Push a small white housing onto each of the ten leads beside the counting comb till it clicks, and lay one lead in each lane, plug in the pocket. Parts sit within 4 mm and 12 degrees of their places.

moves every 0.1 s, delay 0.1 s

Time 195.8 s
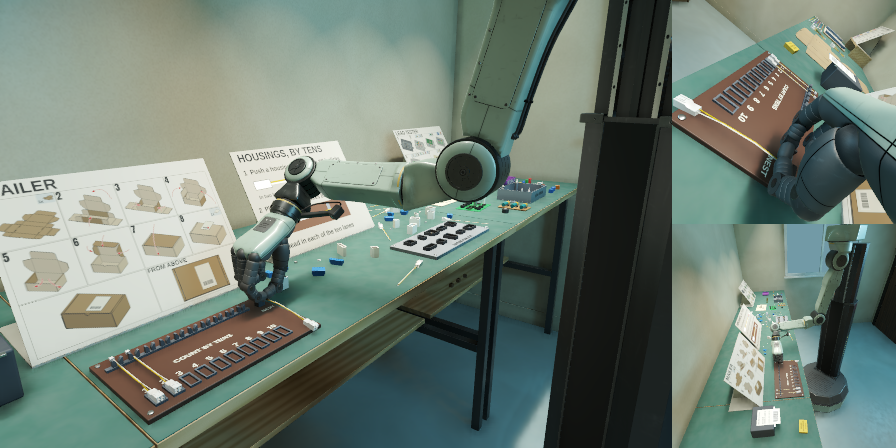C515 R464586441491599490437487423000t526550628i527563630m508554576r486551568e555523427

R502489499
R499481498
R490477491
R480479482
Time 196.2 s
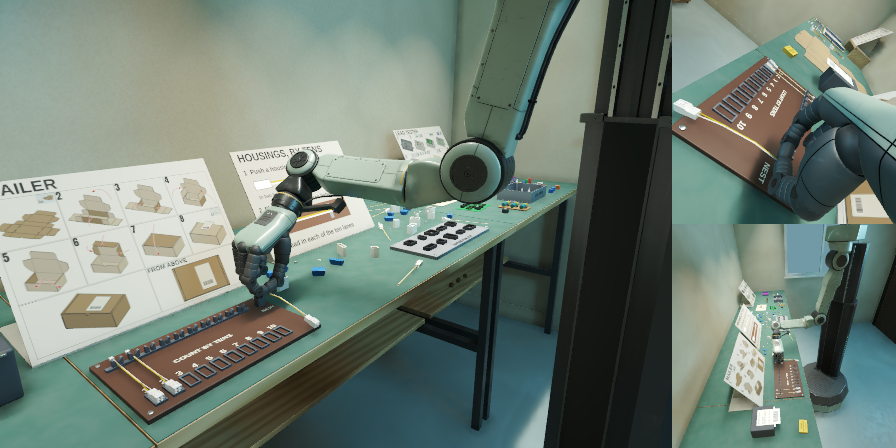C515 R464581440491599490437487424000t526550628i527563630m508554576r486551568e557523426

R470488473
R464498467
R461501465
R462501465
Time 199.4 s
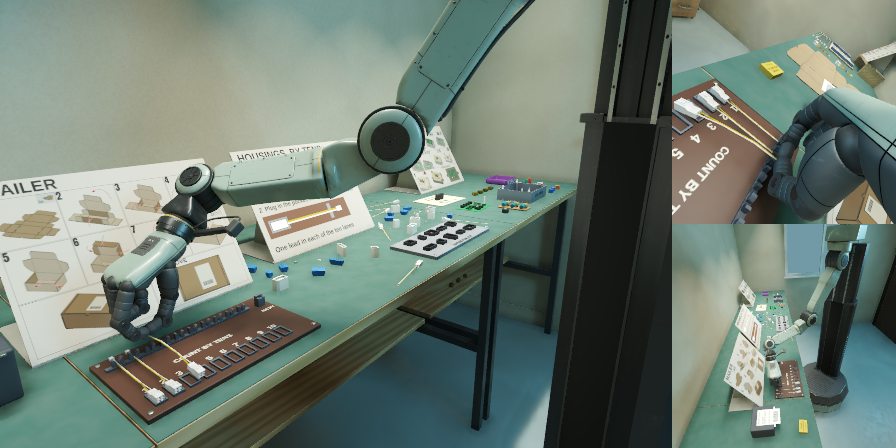C515 R423583405493599486445484418000t526550628i527563630m508554576r486551568e522510424

R498493503
hold
Rt500510494
hold
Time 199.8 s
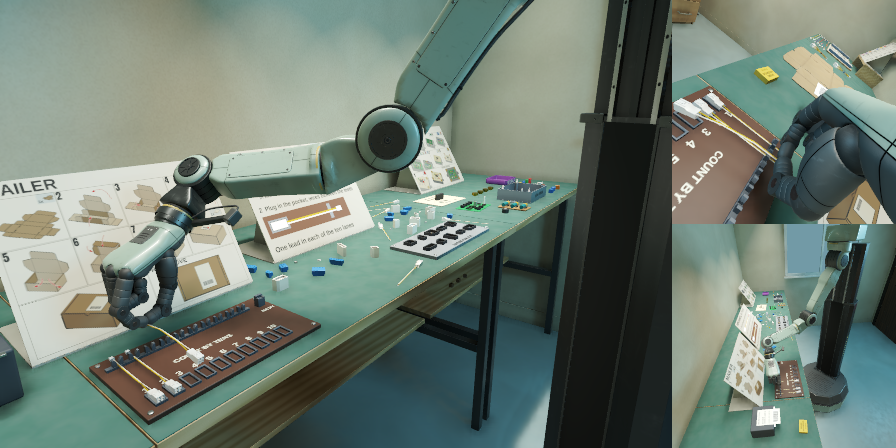C515 R423579406494599484445484418000t525550628i527563630m508554576r486551568e521510425

R500500499501499500500
R500503497501495498500
R500507496502492497500
R500509497502494498500
R501509498501498500500
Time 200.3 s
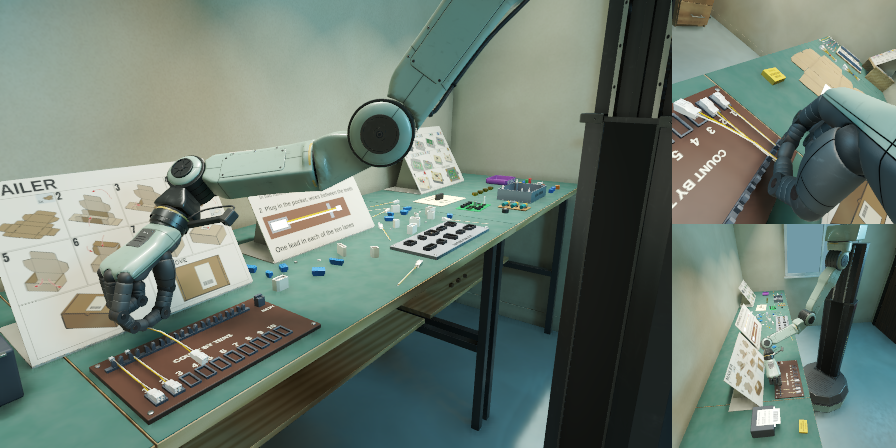C515 R423581405497599486450486415000t525550628i527563630m508554576r486551568e517507426

R501507499500502501500
R501506500500503501500
R501504500501502501500
R501503499
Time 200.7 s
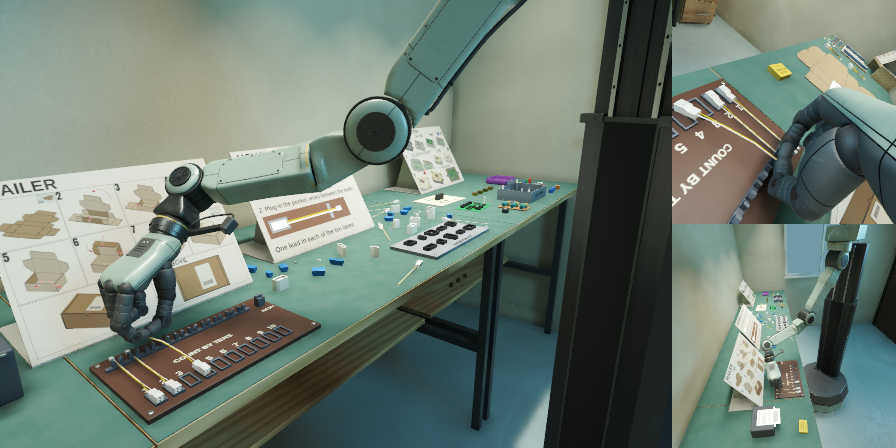C515 R424584405497599487450487415000t525550628i527563630m508554576r486551568e517507425

R501502498
R502502498500499500500
hold
R501500499
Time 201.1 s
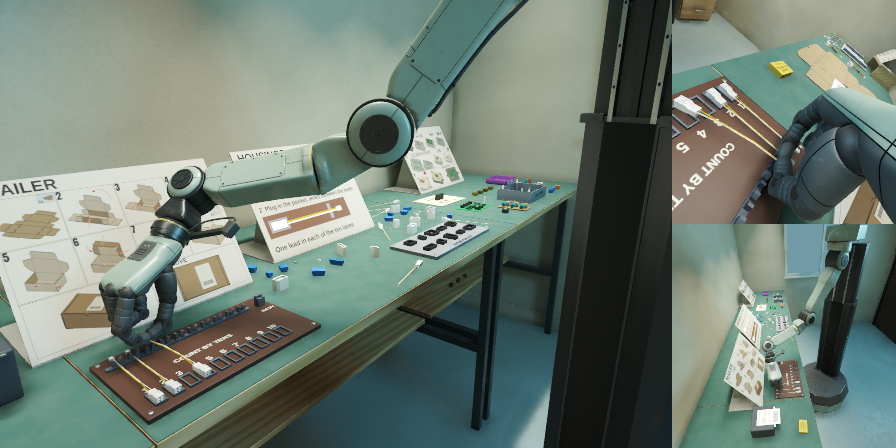C515 R424585404497599488449488415000t525550628i527563630m508554576r486551568e518507425

hold
hold
R500493502499500499500
R499486504498500498500
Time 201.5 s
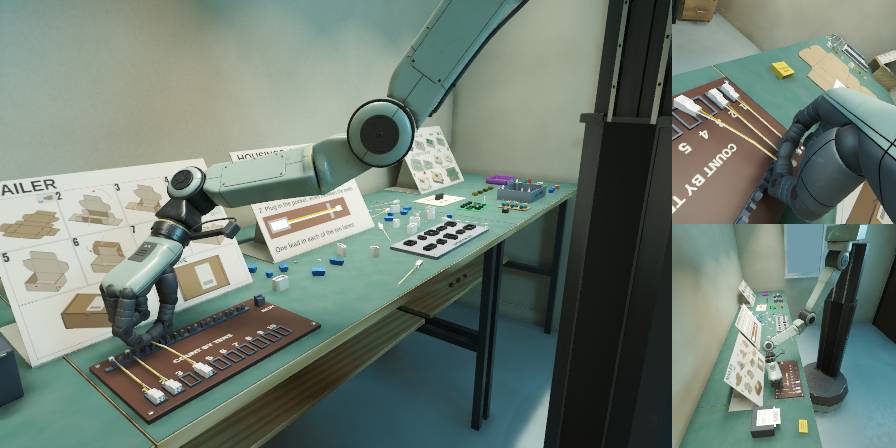C515 R424585404497599487450487414000t525550628i527563630m508554576r486551568e518508425

R498485505498500498500
R499488504
R500493502
R500498501500500499500
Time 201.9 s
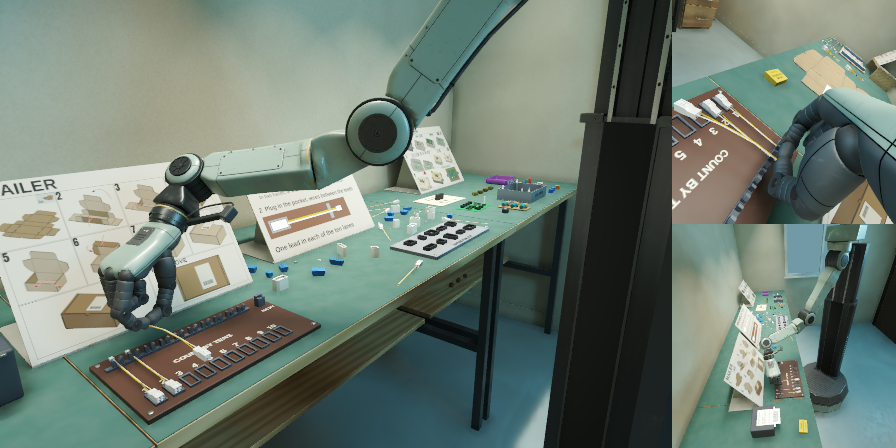C515 R424579405499599485449486415000t525550628i527563630m508554576r486551568e518507426

R500500500
hold
R500501500
R498504499502504504500
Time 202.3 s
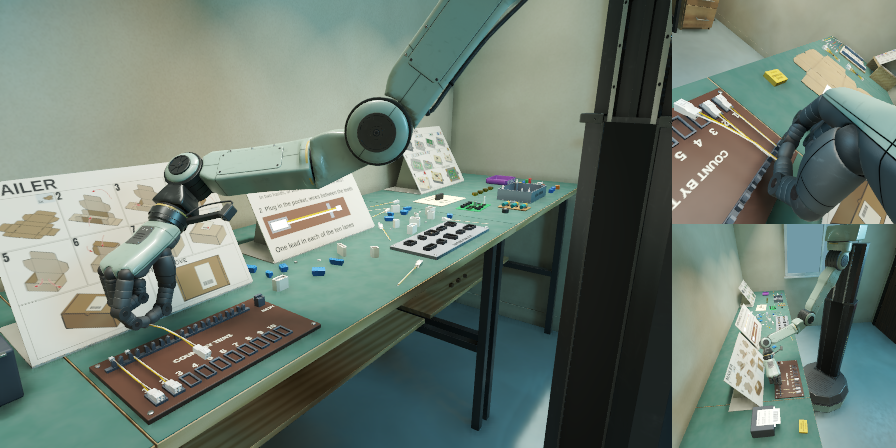C515 R424579405499599485449487415000t525550628i527563630m508554576r486551568e517507426

R497506497503508507500
R500509497503506506500
R501509498
R500508499501502501500
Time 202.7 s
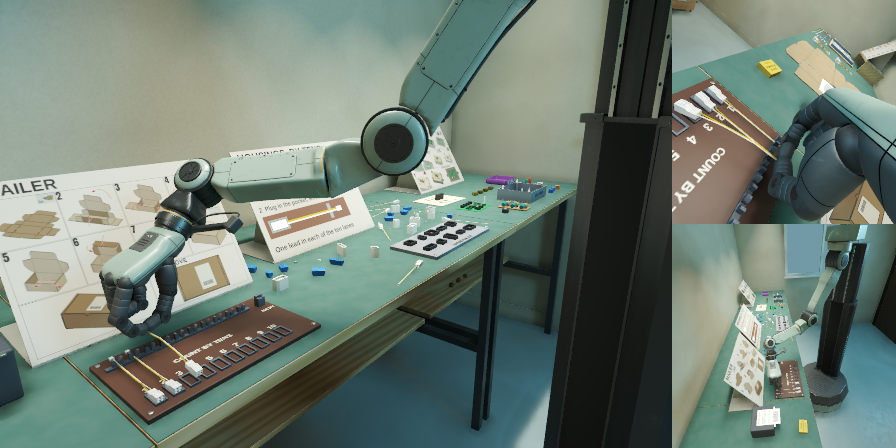C515 R423582405491599489444486418000t525550628i527563630m508554576r486551568e523511424

R500507500501503501500
R501505500500503501500
R501502499
R502502498500500500500
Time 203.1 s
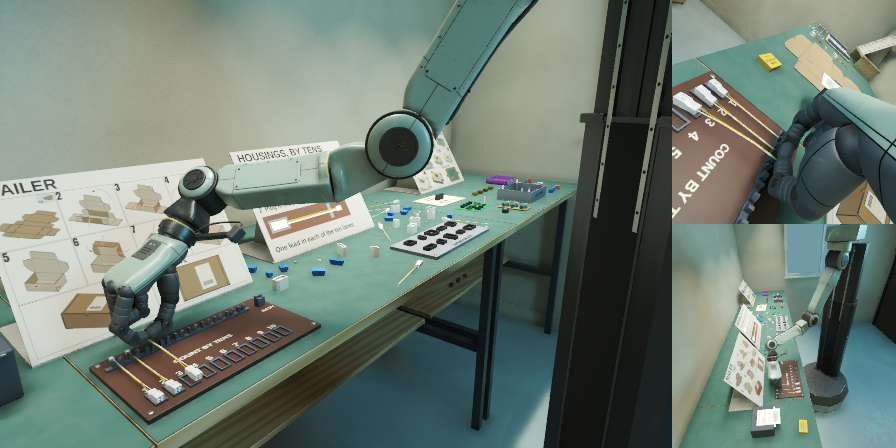C515 R423585405490599490441486420000t525550628i527563630m508554576r486551568e525512423

R502502498500498500500
R501502499
hold
hold
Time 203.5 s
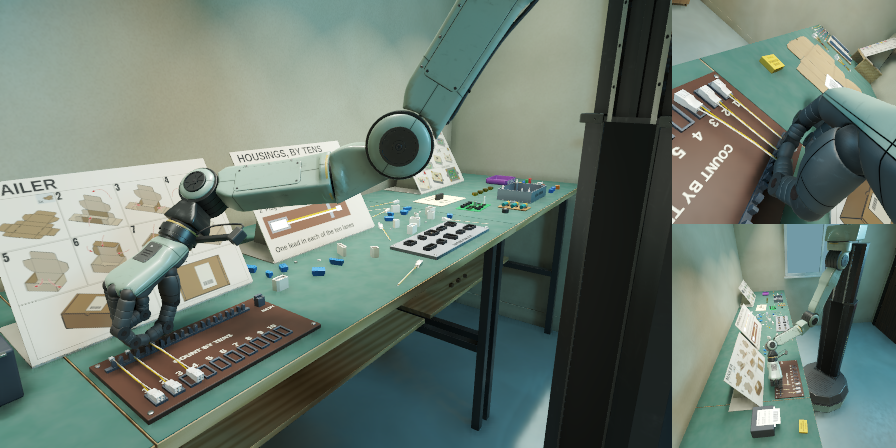C515 R424586404490599490442486419000t525550628i527563630m508554576r486551568e525512423

hold
R500492502500500499500
R499485504499500498500
R499485504498500498500
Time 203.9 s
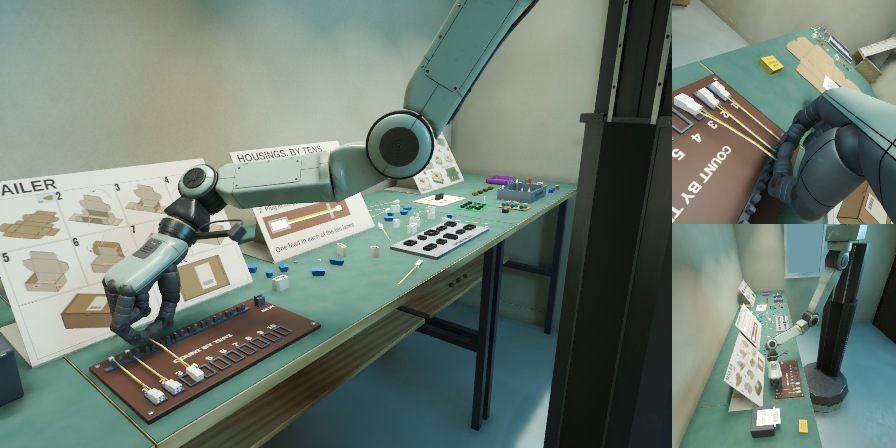C515 R424583405491599490442486419000t525550628i527563630m508554576r486551568e525512423

R499488503
R499493502
hold
hold
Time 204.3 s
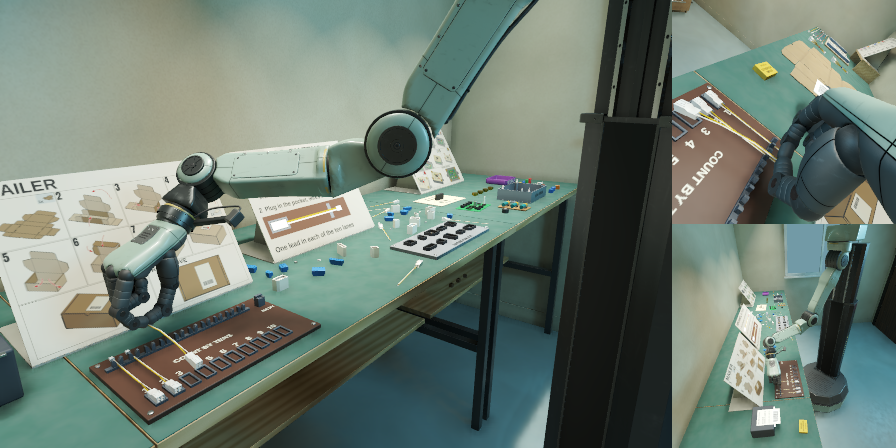C515 R423579406492599488442486420000t525550628i527563630m508554576r486551568e524512424

R499504499502501502500
R498507498504503504500
R499509497503502503500
R501509498502501502500
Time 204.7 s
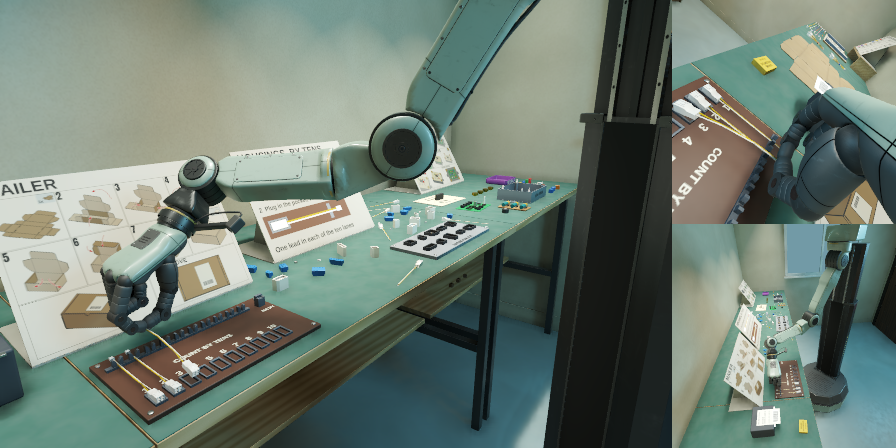C515 R423581405489599492441487421000t525550628i527563630m508554576r486551568e526513423

R500507500501502502500
R500506500500503501500
R500504499
R502503499500501500500
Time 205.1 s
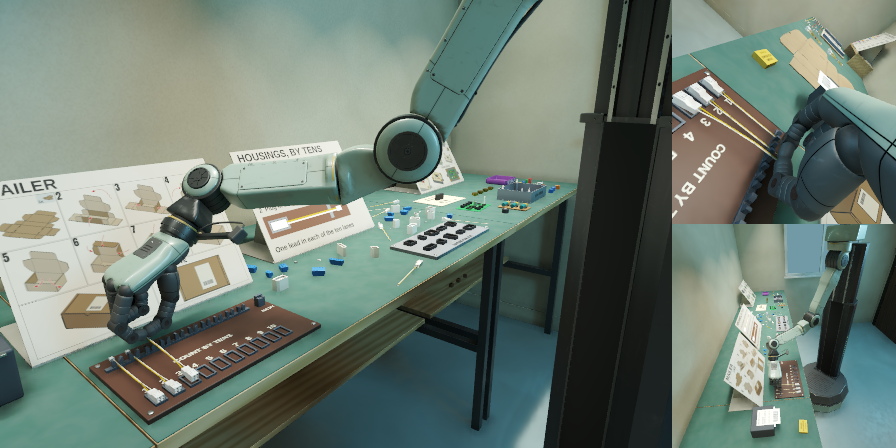C515 R423584405487599493438487422000t525550628i527563630m508554576r486551568e528514422

R502502499
R503502498500499501500
hold
R501501499500499500500
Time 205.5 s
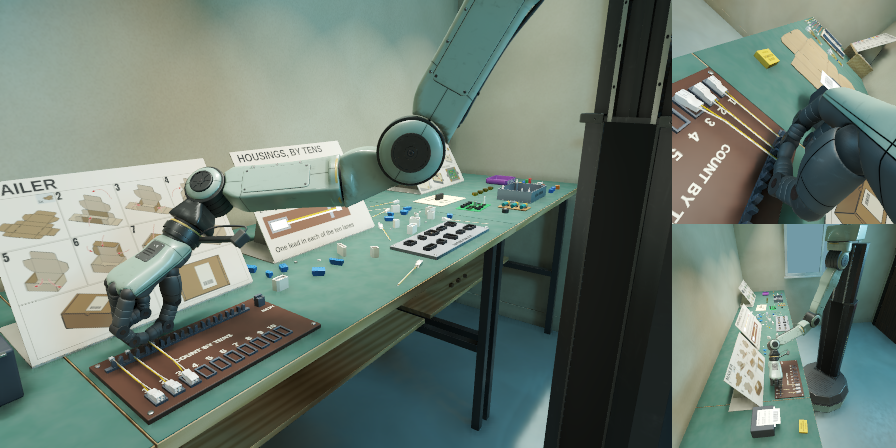C515 R424585404486599493439486422000t525550628i527563630m508554576r486551568e529514422

hold
R500500500
hold
hold
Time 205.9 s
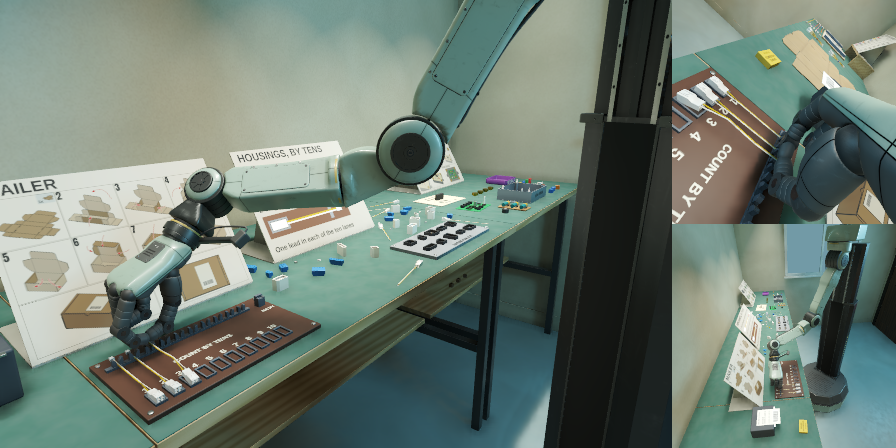C515 R423585404486599493439486422000t525550628i527563630m508554576r486551568e529514422

hold
Rt499508495i499492495
Rt500503499i500497499
Rt501500500i501500500
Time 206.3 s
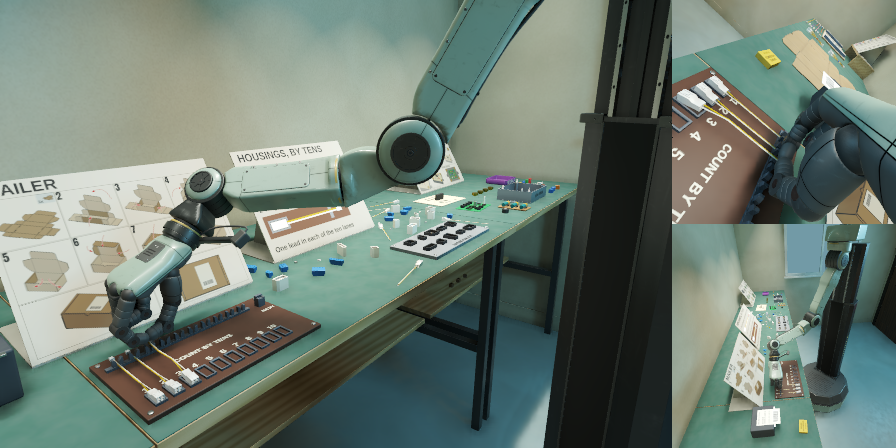C515 R424585404486599493439486422000t524549629i525563630m508554576r486551568e529514422

Rt501499500i502501500
hold
Rt500498500i500502500
Rt499496500i499504500m500499504r500499504
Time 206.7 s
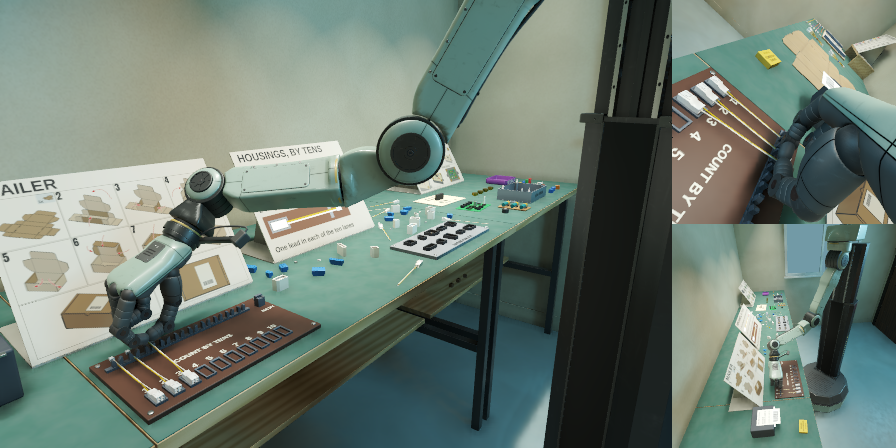C515 R424585404486599493439486422000t525548629i527564631m508554576r486551568e529514422

Rt498494500i498507500m500498508r500499506
Rt498495500m500498509r500499506
Ri498503500m499500507r500499506
Rm499501505r500499506
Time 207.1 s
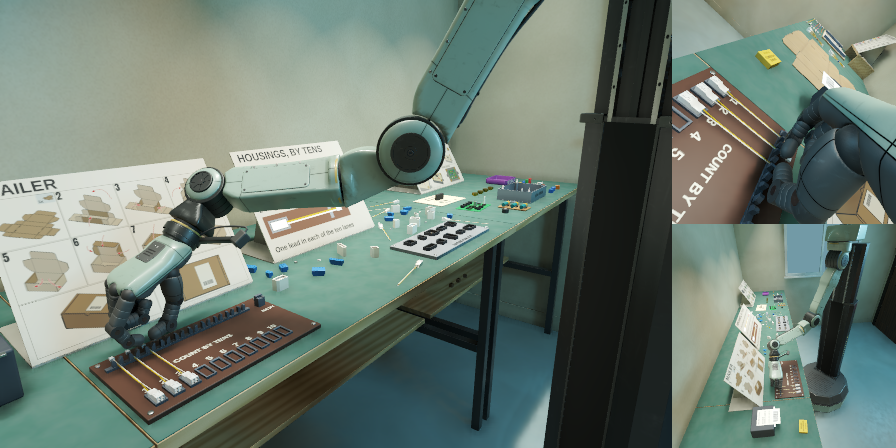C515 R424585404486599493439486422000t523542629i525571631m508552585r487550574e529514422

Rr500499504
Rm500500502r500499502
hold
Rr500500501
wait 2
R500497500
R500493500
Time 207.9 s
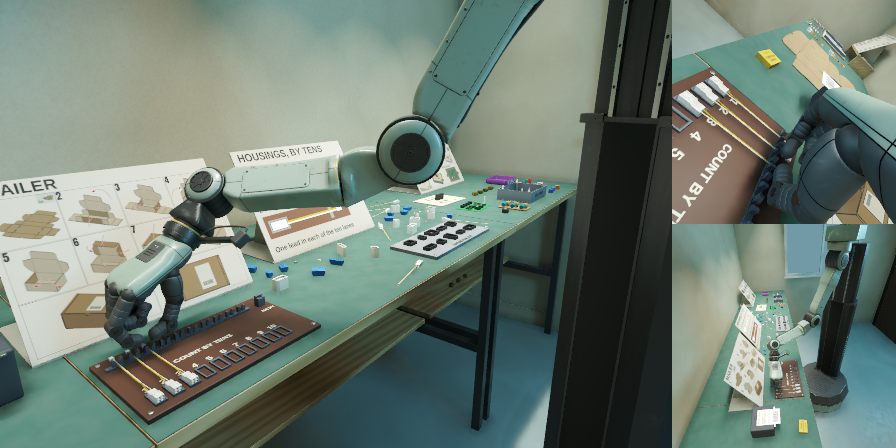C515 R424585404486599493439486422001t523542629i524571630m508552589r487549580e529514422

R502487503500502500500
R505484509500506499500
R511489521500515499500
R518496533500524499500
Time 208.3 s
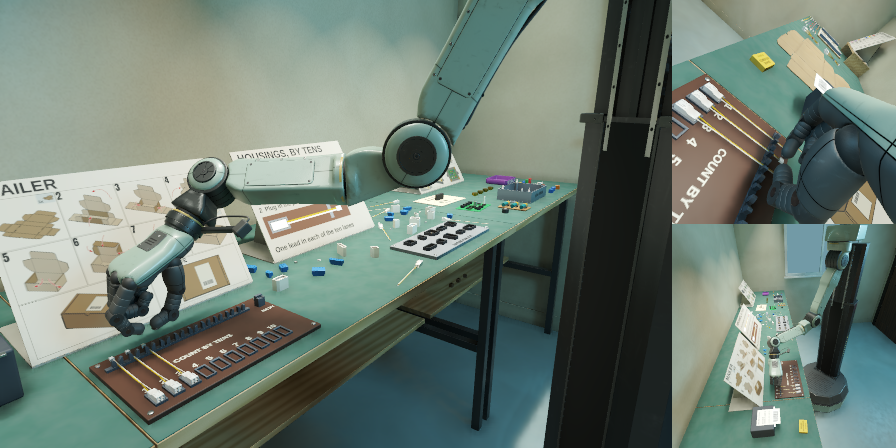C515 R425580406487599494436487424001t523542629i524571630m508552589r487549580e532516422

R521500539501528498500
R521500541501529498500
R521500540500529498500
R522501541500529498500
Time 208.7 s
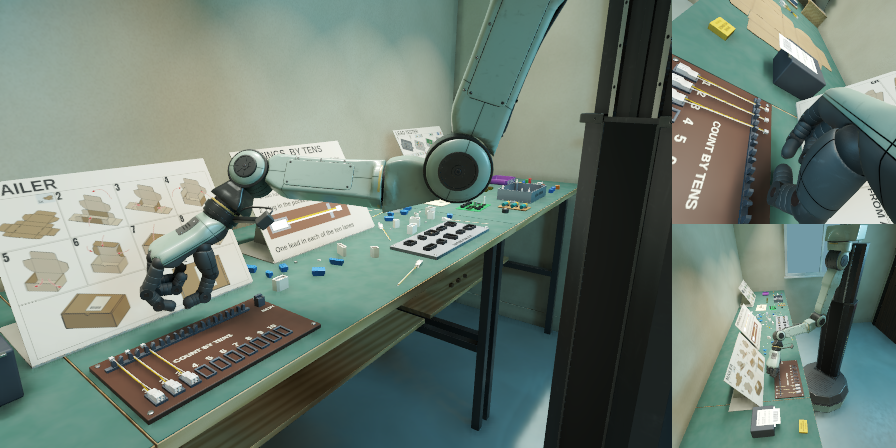C515 R434579422488599499411489455001t523542629i524571630m508552589r487549580e549522420

R521501541501529498500
R521501542501529498500
R521500542501529498500
R521500541500529498500
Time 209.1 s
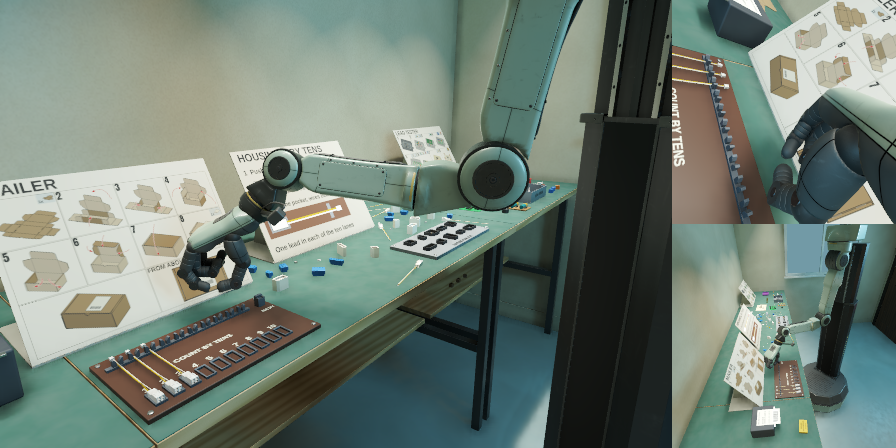C515 R444579440491600503400491498001t523542629i524571630m508552589r487549580e561524418

R521501541500530498500
R521501542500530498500
R521500542500529499500
R521500543500529499500
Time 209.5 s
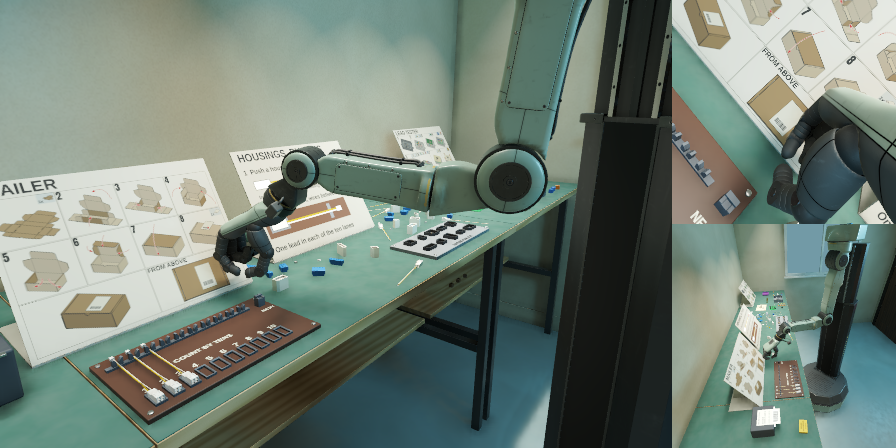C515 R454579458495600504409494542001t523542629i524571630m508552589r487549580e567525417

R522501542500529498500
R521500542499530498500
R521500542499530499500
R521501542500529499500
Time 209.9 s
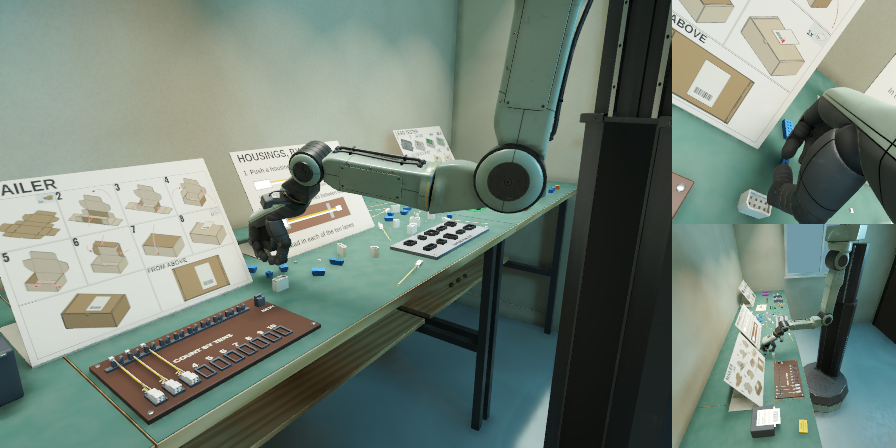C515 R465579477498600503437497577001t523542629i524571630m508552589r487549580e566525418

R522501543499529498500
R521500542499529499500
R520502539499527499500
R517505534500524499500
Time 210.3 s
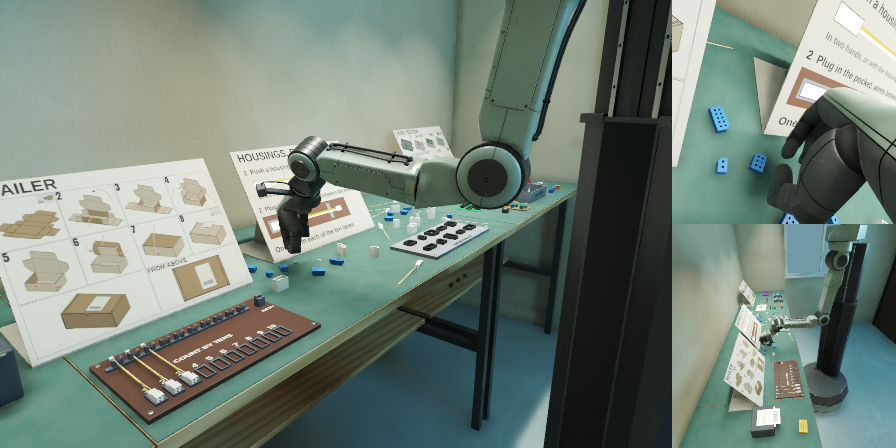C515 R475579495499600501476499597001t523542629i524571630m508552589r487549580e561524422

R511511522500515499500
R505514510500507499500
R502510503
hold
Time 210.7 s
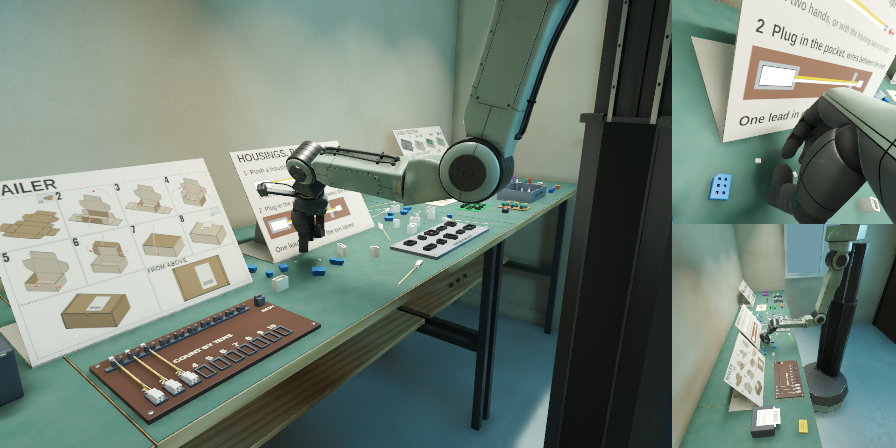C515 R480583505500600499500501600001t523542629i524571630m508552589r487549580e556523426

hold
hold
R491506501
R483513503
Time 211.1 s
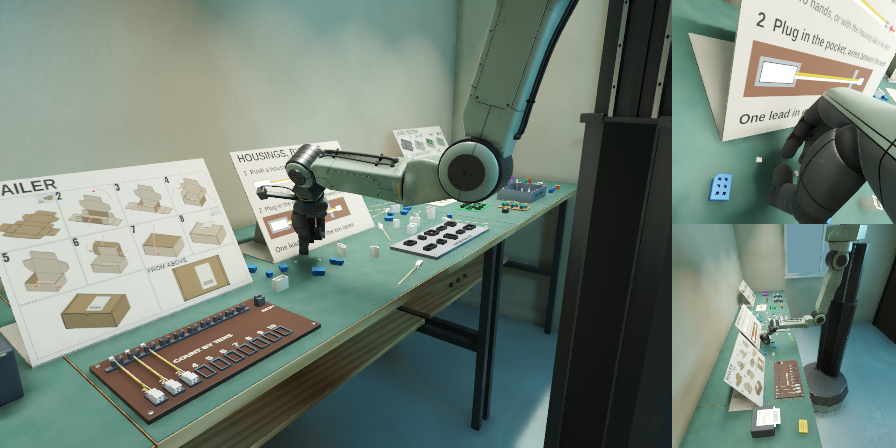C515 R481584505500600500500500600001t523542629i524571630m508552589r487549580e556523426

R485516503
R492515501500499500500
R497508500
hold
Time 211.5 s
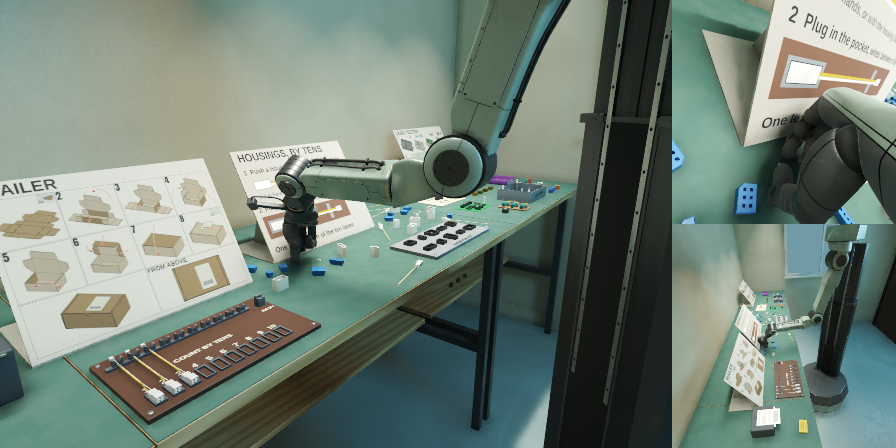C515 R475591506501600500500500600001t523542629i524571630m508552589r487549580e551521429

hold
hold
R500501500t500502500i500498500
Rt499505500i500495500
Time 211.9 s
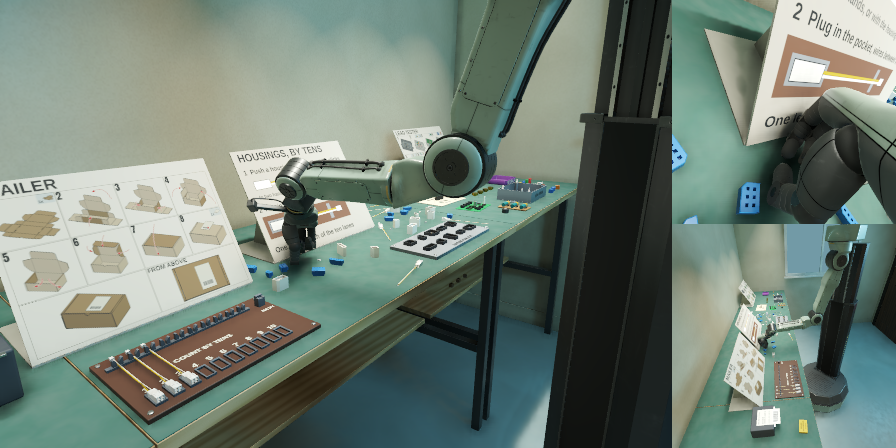C515 R475591506500600500500500600001t523542629i524571630m508552589r487549580e551521429

Rt500505500
Rt500504500i501495500
Rt500504500i501495500
Rt500499500i500499500
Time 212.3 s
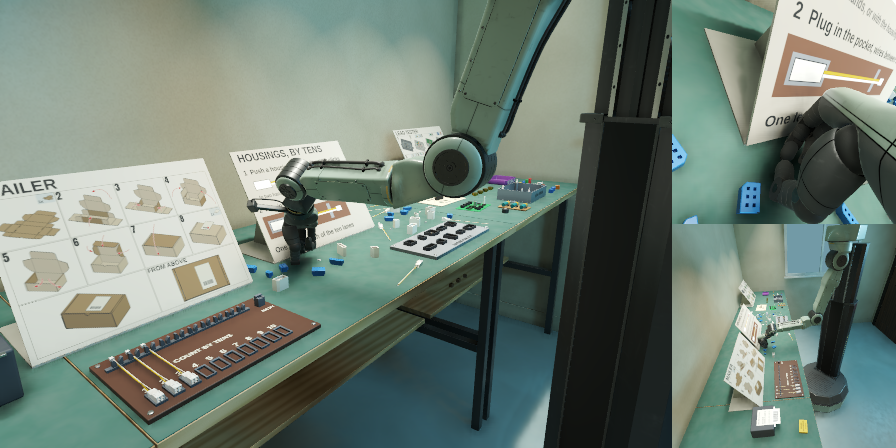C515 R475591506500600500500500600000t522546629i525567631m508552589r487549580e551521429

Rt500502498i500498498r500500499
Rt501504497i501496497m500500497r500500496
Rt501506497i501495497m500500496
Rr500500496
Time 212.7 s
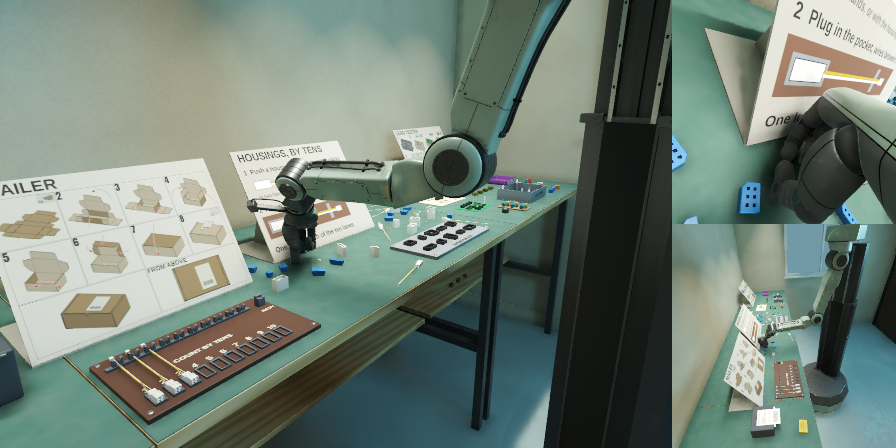C515 R475591506500600500500500600000t522546629i525566631m508552588r487549578e551521429

R500497500i501494497m500500496r500500497
R500487500m500500496r500500497
R500476498501499500500m500500496r500501497
R498473491501491500500m500500496r500501497
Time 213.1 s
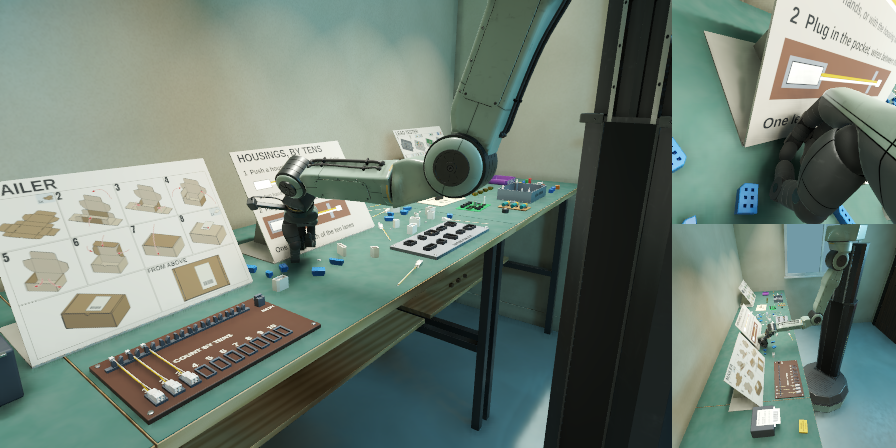C515 R475589506500600500500500600000t522546629i525566631m508552583r487549574e551521429

R496477484500482500500
R496487478499476500500m500500497r500501497
R495496475500472500500m500501497r500501497
R494500474500470500500
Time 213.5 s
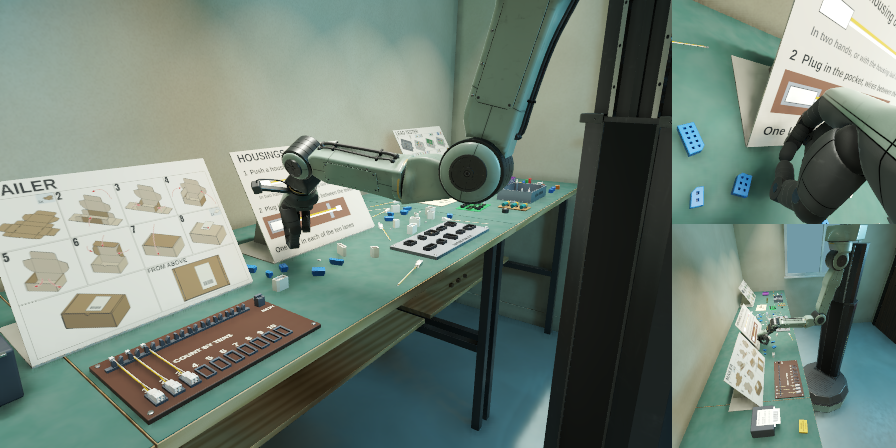C515 R473579500500600500476500597000t522546629i525566631m508552578r487550570e557523425

R494500474499470500500m500501498r500501498
R494500474499471500500
R494500474499471501500
R495501473499470501500
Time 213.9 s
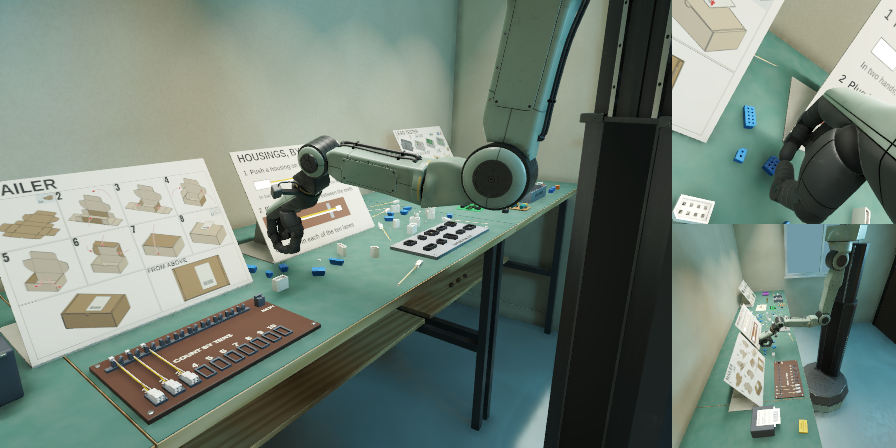C515 R470579488501600501436500577000t522546629i525566631m508554576r487551567e565524420

R495501474499470501500
R494501474499471500500
R494500474499471500500
R494500474499471501500
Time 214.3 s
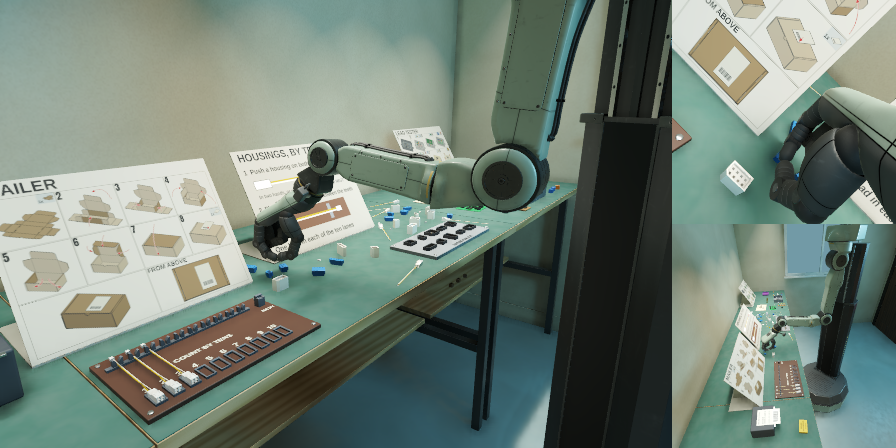C515 R467579476501600501409500541000t522546629i525566631m508554575r487551567e567525419

R494500474499470501500
R494500474499470500500
R494501474499471500500
R494501474499471500500
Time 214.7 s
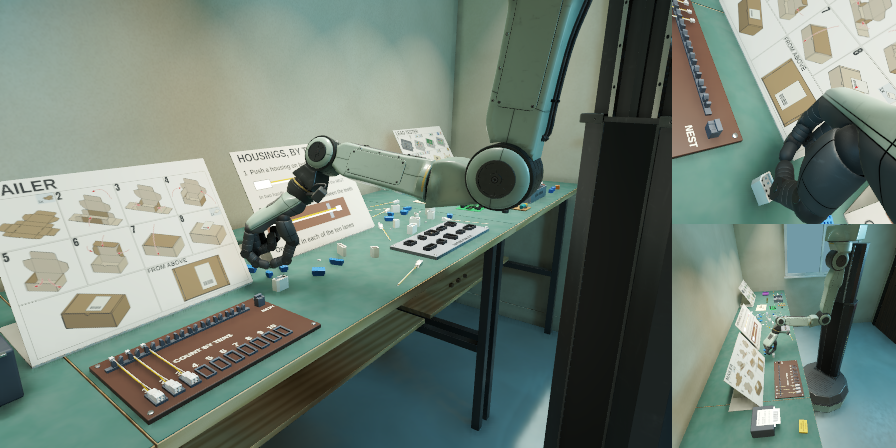C515 R464579465500600501400500497000t522546629i525566631m508554575r487551567e565524421

R495501474499471499500
R494500473499470499500
R494501474498471500500
R495503480498478500500
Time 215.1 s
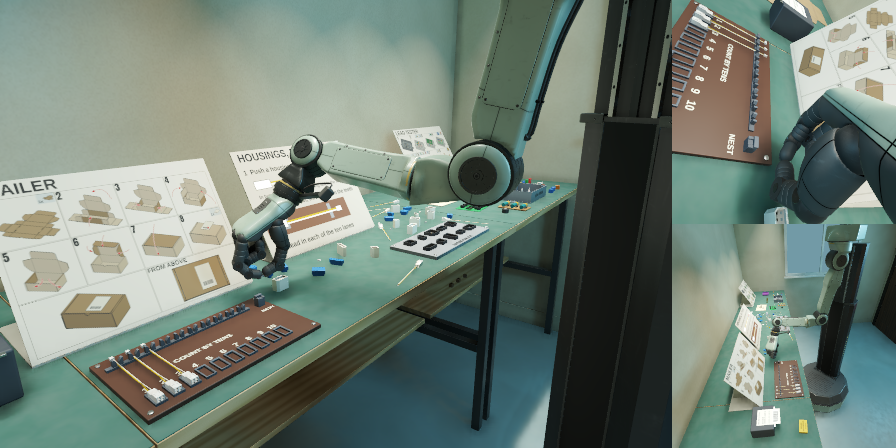C515 R462579453500600502411501454000t522546629i525566631m508554575r487551567e558523424

R497504487499485500500
R499503493499492500500
hold
hold
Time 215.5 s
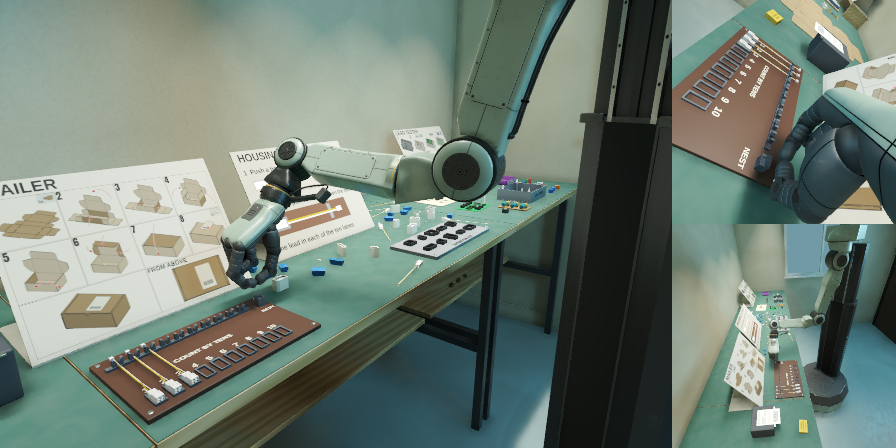C515 R460581447499600500425500433000t522546629i525566631m508554575r487551567e553522427

hold
R504503495
R508505490
R508505489
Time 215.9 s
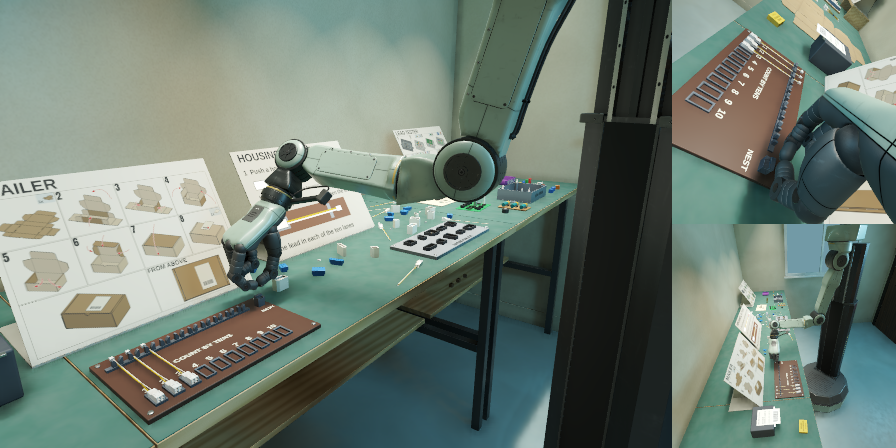C515 R461582445500600500425500433000t522546629i525566631m508554575r487551567e554522426

R507504491500500499500
R504505496
R501507499
R499506501
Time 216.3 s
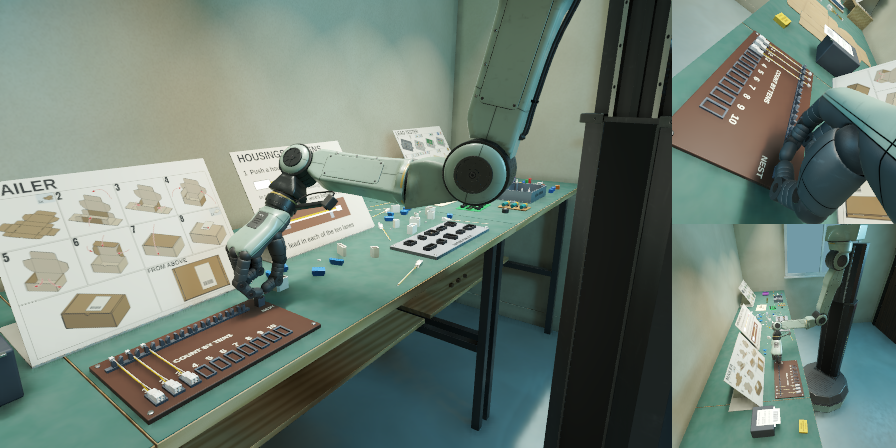C515 R463584442501600500425500433000t522546629i525566631m508554575r487551567e557523424

R498503502
hold
hold
hold
Rt501503498i500497498
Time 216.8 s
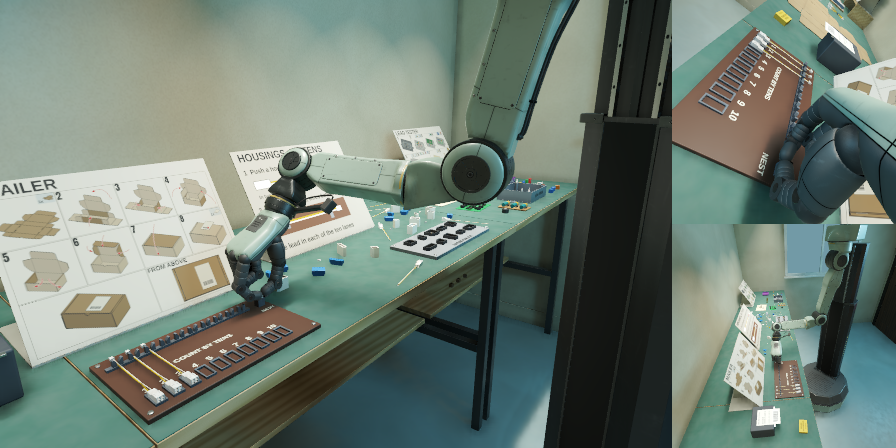C515 R463585443501600500425500433000t522546629i525566631m508554575r487551567e556523424

Rt499500500i500499500
Rt500499500i500501500
Rt500499500
Rt500498500i500502500
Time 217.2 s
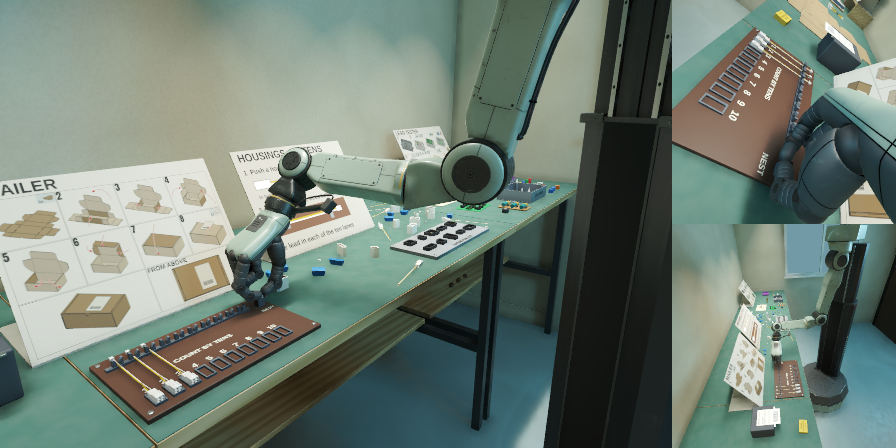C515 R463585443501600500425500433000t522546629i525566631m508554575r487551567e556523424

Rt500495500i499505500m500499506r500498505
Rt500494500i499506500m500499507r500498506
Rm500501508r500499506
Rm500500507r500499507
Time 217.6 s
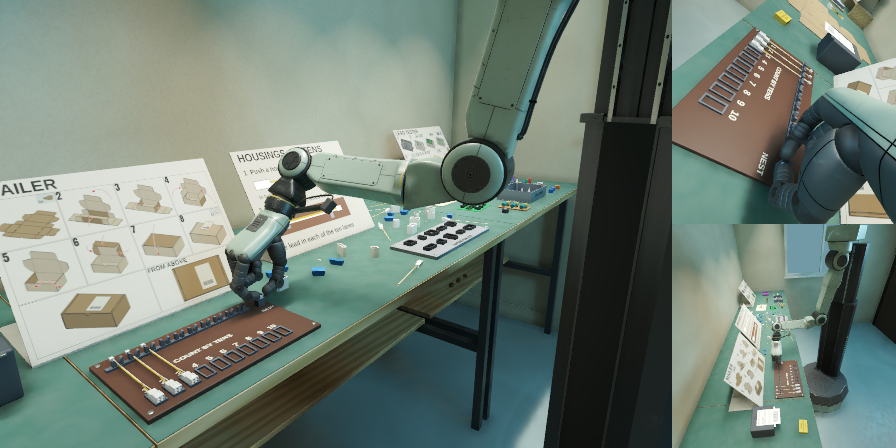C515 R463585443501600500425500433001t522541629i524571631m508553580r487550571e556523424

Rm500500503r500499506
Rm500500503r500499505
Rm500500502
hold
